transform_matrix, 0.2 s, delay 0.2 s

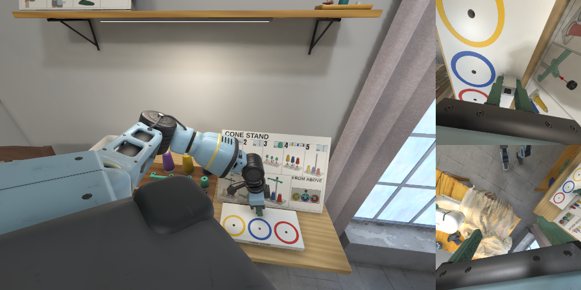R 402 -158 498, 0 0 -100, 0 100 0, 110. L 483 318 49, 16 -17 -97, 71 70 0, 23. Base. Head 53 34. Camera 98 71 637, 50 66 -57, 80 -61 0
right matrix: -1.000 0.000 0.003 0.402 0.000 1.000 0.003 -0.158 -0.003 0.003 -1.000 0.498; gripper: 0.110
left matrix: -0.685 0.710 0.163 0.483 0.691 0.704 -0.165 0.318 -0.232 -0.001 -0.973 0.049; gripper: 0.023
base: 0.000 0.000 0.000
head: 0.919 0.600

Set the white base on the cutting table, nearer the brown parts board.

right matrix: -1.000 0.000 0.003 0.402 0.000 1.000 0.003 -0.159 -0.003 0.003 -1.000 0.498
left matrix: -0.689 0.709 0.148 0.481 0.686 0.704 -0.182 0.317 -0.234 -0.024 -0.972 0.038; gripper: 0.000
